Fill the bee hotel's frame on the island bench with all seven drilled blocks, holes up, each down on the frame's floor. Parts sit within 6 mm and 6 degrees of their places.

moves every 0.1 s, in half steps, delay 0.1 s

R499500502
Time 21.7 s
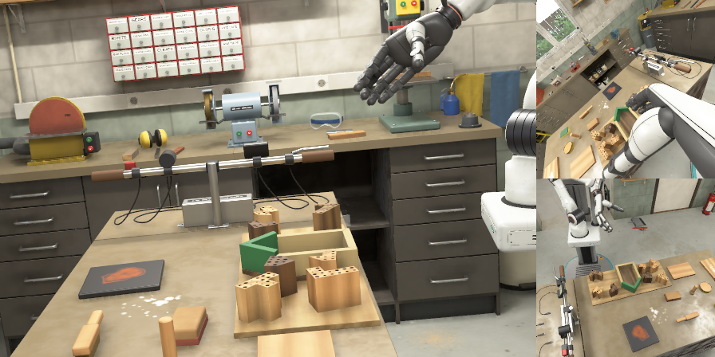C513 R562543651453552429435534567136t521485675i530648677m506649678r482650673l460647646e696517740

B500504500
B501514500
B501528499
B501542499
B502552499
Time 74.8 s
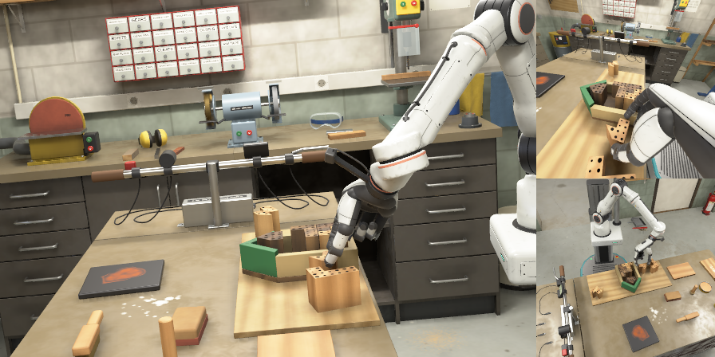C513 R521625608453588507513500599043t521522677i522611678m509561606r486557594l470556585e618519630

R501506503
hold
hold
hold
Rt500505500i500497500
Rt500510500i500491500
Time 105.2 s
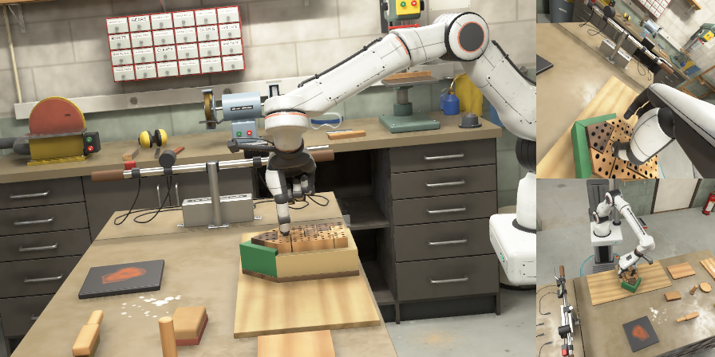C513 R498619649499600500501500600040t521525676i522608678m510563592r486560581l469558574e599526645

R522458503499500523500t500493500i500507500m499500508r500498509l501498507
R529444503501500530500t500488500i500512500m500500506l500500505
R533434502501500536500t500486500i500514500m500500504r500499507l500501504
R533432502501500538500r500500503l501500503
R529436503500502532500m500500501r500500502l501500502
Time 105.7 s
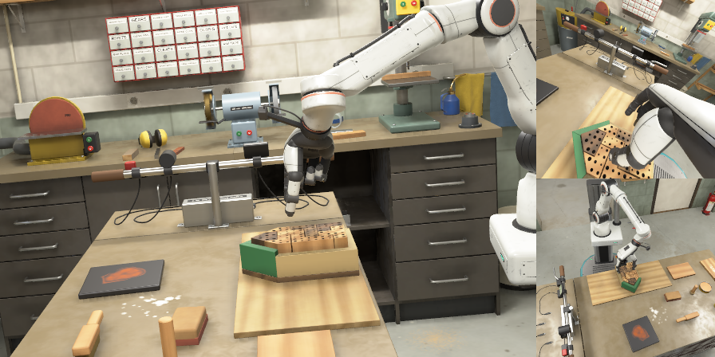C513 R503606649472596500500500600060t522511676i522622678m509562605r486557593l469556583e616515648

R522442503500502525500l501500501
R514456502501500515500
R508470502500500506500
R504486501
hold
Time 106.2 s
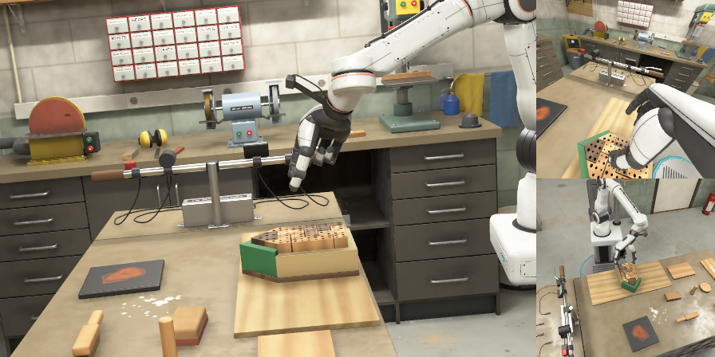C513 R506593650457590500501500600064t522508676i522624678m509562605r486557594l470556584e631509652

R501498503
hold
hold
hold
hold
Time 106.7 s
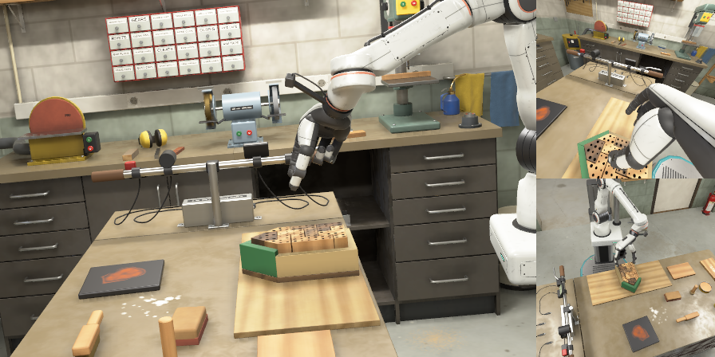C513 R506593650457590500501500600064t522508676i522624678m509562605r486557594l470556584e631509652

hold
hold
hold
hold
hold
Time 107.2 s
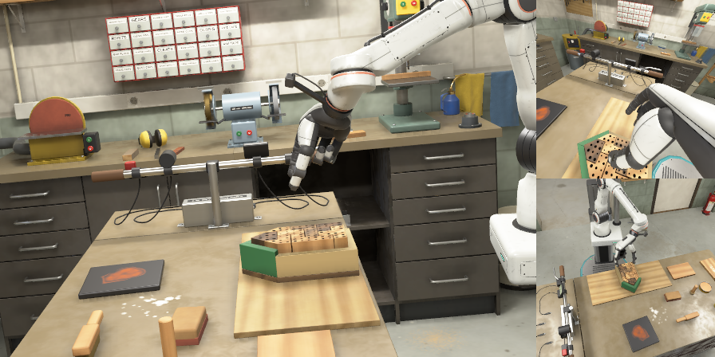C513 R506593650457590500501500600064t522508676i522624678m509562605r486557594l470556584e631509652

done
